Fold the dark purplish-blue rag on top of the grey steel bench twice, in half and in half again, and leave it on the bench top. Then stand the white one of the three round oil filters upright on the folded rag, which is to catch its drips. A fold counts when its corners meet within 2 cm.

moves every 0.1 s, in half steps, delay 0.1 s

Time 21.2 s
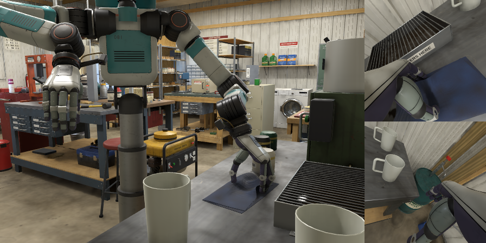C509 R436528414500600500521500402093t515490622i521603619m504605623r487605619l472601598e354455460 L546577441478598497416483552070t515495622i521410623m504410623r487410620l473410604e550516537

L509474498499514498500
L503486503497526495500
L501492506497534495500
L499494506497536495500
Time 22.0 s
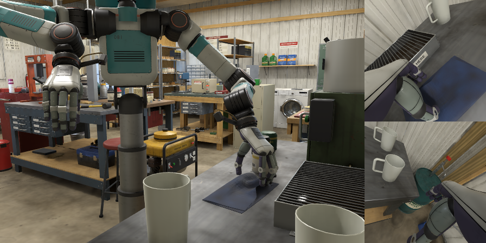C509 R436528414500600500521500402093t515490622i521603619m504605623r487605619l472601598e354455460 L547572442485599501443491582070t515495622i521410623m504410623r487410620l473410604e559509542

L498498508495538495500
L498496510495538495500
L498496510497536495500
L498496508497536495500
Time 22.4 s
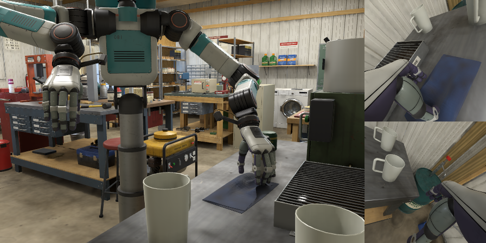C509 R436528414500600500521500402093t515490622i521603619m504605623r487605619l472601598e354455460 L547571444490599501468495595070t515495622i521410623m504410623r487410620l473410604e563504545

L499498506497536495500
L498498508497536493500e518472500
L498498508496536493500e519472498
L499498506495536495500
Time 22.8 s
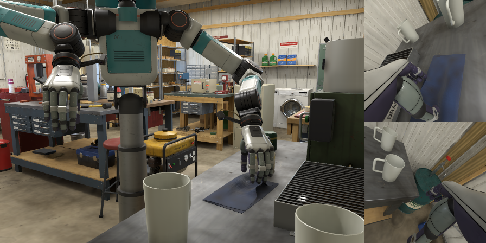C509 R436528414500600500521500402093t515490622i521603619m504605623r487605619l472601598e354455460 L547571445495600501495498600070t515495622i521410623m504410623r487410620l473410604e567499545

L499500506497536495500
L499502506497534495500
L498512508497526495500
L498520508499514498500
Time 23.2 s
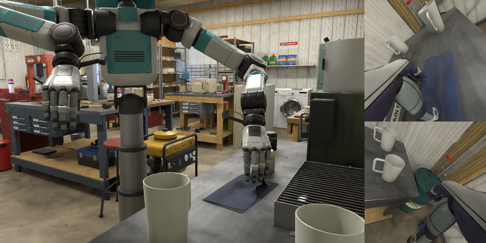C509 R436528414500600500521500402093t515490622i521603619m504605623r487605619l472601598e354455460 L547571446499600499521501598070t515495622i521410623m504410623r487410620l473410604e569495545

L499526506500506500500
L500530502
L500532500
L500528502
